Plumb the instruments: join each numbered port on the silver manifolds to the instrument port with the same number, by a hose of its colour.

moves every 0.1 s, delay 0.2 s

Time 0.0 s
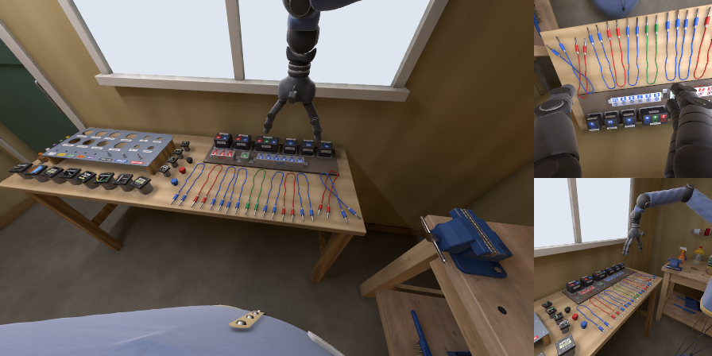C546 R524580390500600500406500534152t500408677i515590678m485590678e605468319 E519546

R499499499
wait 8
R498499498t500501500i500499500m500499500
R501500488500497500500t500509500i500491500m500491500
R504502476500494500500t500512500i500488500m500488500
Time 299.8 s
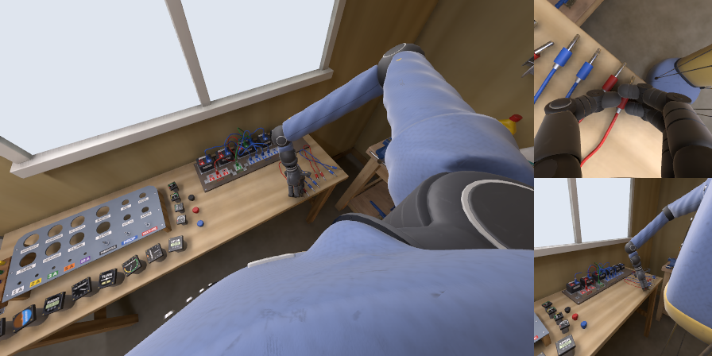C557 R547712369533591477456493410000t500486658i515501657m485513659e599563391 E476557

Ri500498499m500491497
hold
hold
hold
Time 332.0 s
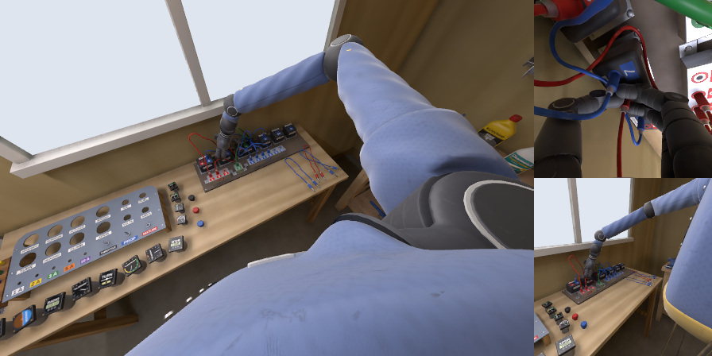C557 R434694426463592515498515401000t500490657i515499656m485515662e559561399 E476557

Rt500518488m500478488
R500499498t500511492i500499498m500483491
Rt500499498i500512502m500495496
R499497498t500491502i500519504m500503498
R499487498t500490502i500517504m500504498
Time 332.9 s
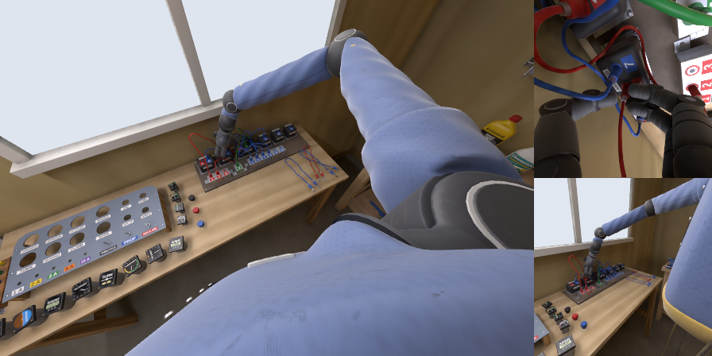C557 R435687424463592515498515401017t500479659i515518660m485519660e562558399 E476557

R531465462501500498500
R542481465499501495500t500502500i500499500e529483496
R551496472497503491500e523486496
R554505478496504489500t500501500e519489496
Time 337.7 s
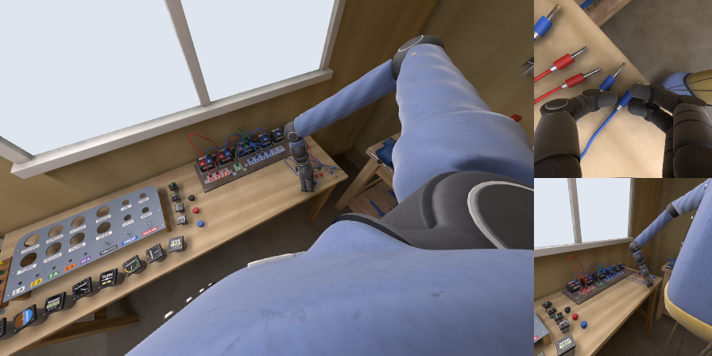C557 R563712380537591482469494405016t500480659i515519660m485519660e607557389 E476557

Rt500505500i500495500m500495500
Rt500504500i500495500m500495500
Rt500499500i500495500m500500501
Ri500495500m500501500
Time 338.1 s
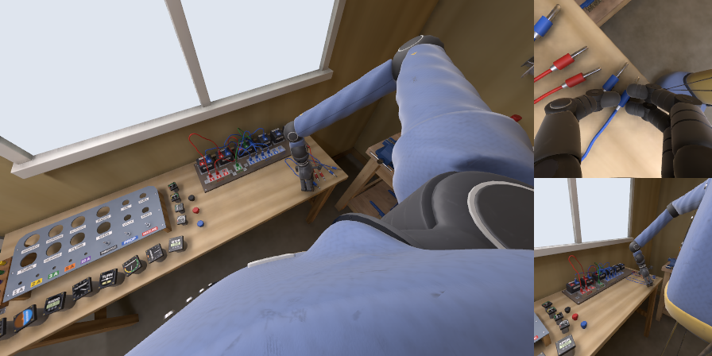C557 R563712380537591482469494405007t500485659i515514660m485514660e607557389 E476557

Rt500498499i500495500
Ri500495500
Ri500495500
Rt500502499i500499499m500499500
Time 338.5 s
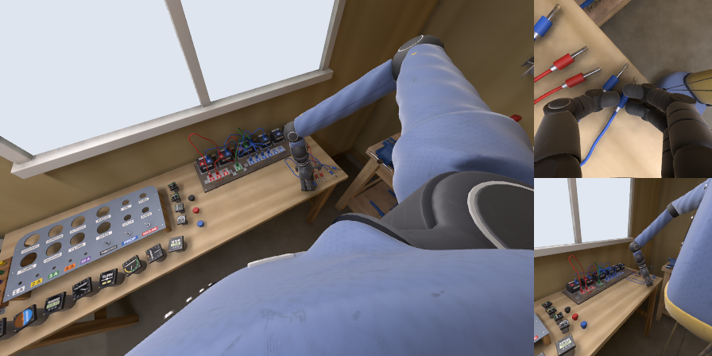C557 R563712380537591482469494405005t500483659i515508660m485514660e607557389 E476557

R499500498t500505498i500499498m500497499
Rt500505498i500499498
Rt500505498i500498499m500497499
R500499499t500505498i500498499m500496499
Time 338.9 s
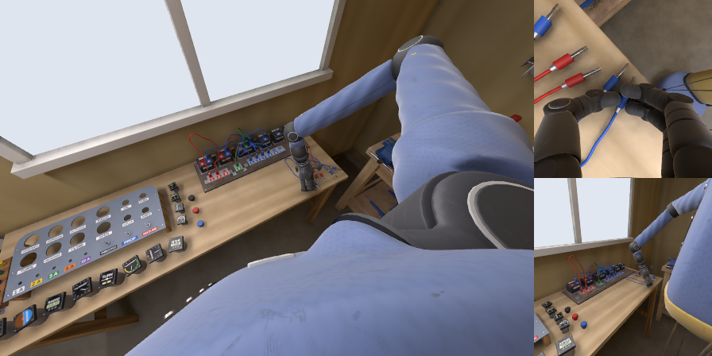C557 R563712380537591482469494405002t500485658i515505659m485514659e607557389 E476557

Rt500506497i500497499m500495498
Rt500507497i500497499m500494498
Rt500508496i500497499m500493497
R500500498i500497499m500492497
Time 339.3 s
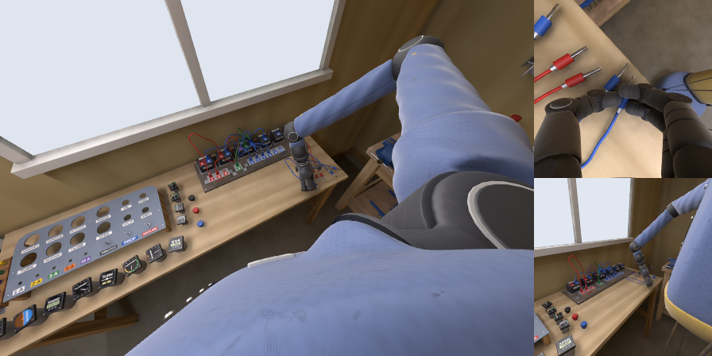C557 R563712380537591482469494405000t500486658i515502658m485514659e607557389 E476557

Rt500509495m500491496
Ri500497499m500491497
hold
R499499499
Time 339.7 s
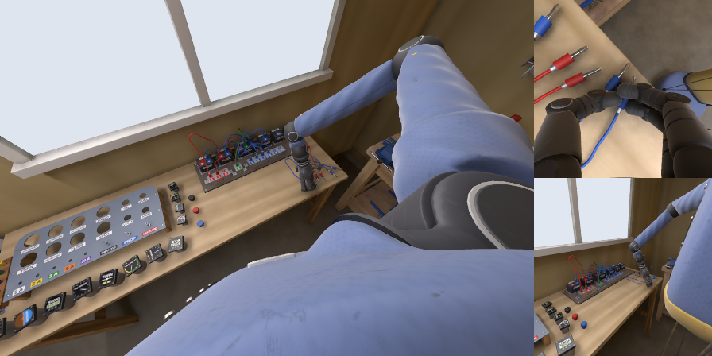C557 R563712380537591482469494405000t500487658i515501657m485514660e607557389 E476557

hold
hold
R500486498501500501500
R500471499502500502500
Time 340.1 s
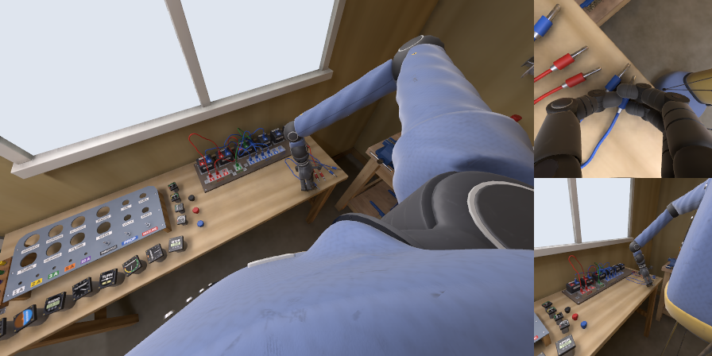C557 R563712380537591482469494405000t500487658i515500658m485514660e607557389 E476557

R497455506504499505500t500507496
R492448514506498508500i500499500m500492497e536469483
R485454529508497511500i500498499m500491496e536472481
R479465543509496513500t500508495m500490496
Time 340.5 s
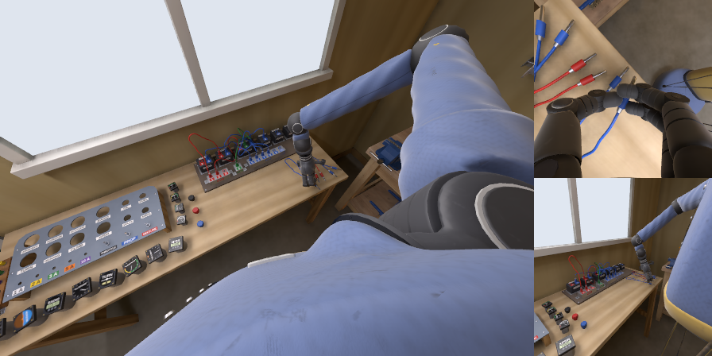C557 R562699382532594486470496405000t500488658i515500658m485514661e615551385 E476557

R476472551509496514500t500509495i500497498m500490495e534499479
R475473552510497515500
R477473551510497515500
R476472551510497516500
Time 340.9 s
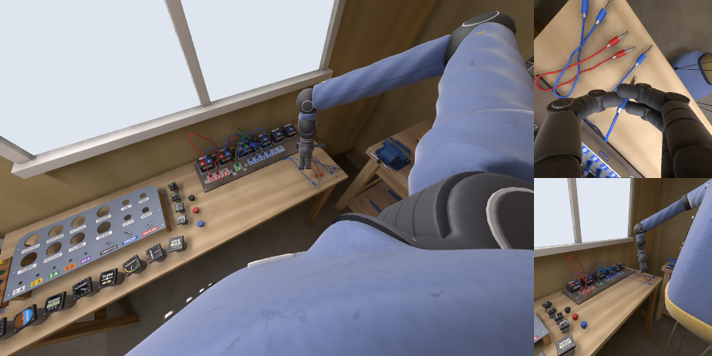C557 R553685401513599500475503403000t500488659i515500658m485514661e628543378 E476557

R475473551510497516500e520497485
R475473551511497516500e518498486
R474473551511497516500e514501489
R475474552510497516500e511504491
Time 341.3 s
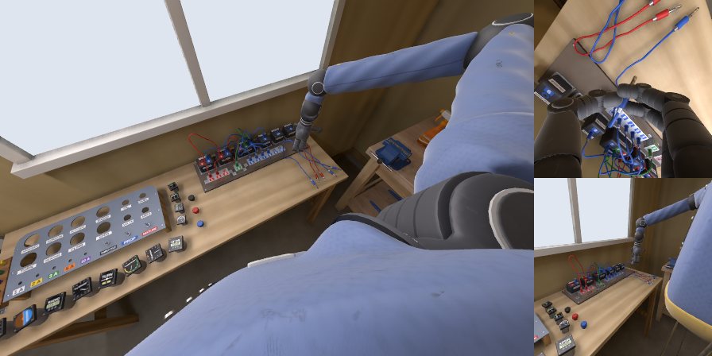C557 R542674423491599513478511403000t500488659i515500658m485514661e637543371 E476557

R475477553510497517500e509507493
R474483553510497517500e504510497
R473495553510498517500e498514503
R472512551510498517500e490523508
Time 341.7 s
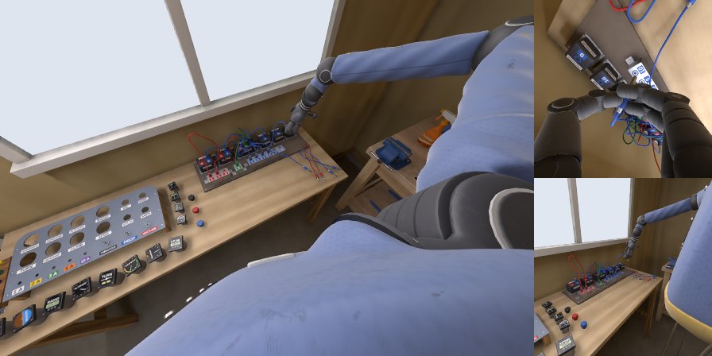C557 R531664446469592525479519404000t500488659i515500658m485514661e641543368 E476557

R475529546508499513500e481526514
R480541537506499509500
R485538523
R492528511
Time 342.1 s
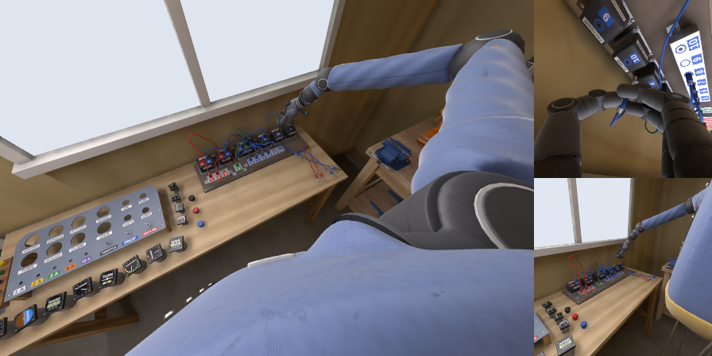C557 R520672467452581533477525406000t500488659i515500658m485514661e636550372 E476557

R497513503
R499504499t500508495i500498499m500491496
Rt500505497i500500501m500493497
Rt500504498
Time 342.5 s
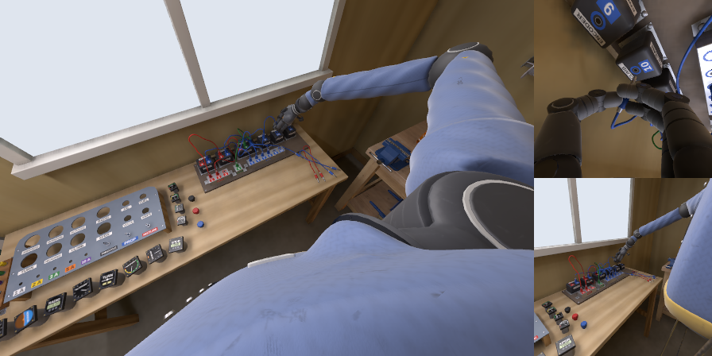C557 R517682472449579534477526406000t500488659i515500658m485514661e629557376 E476557

Rt500505497
Ri500499500
Rt500507496i500498499m500492496
hold
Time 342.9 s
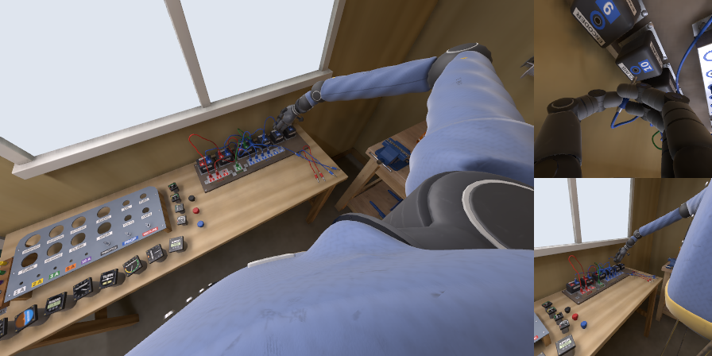C557 R517682472449579535477526406000t500488659i515500658m485514661e629558376 E476557

hold
hold
hold
hold
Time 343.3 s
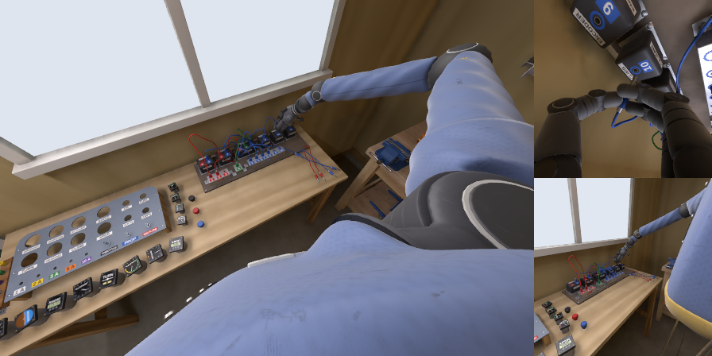C557 R517682472449579535477526406000t500488659i515500658m485514661e629558376 E476557

hold
hold
hold
hold
R499497499
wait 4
R499502499
R497506500
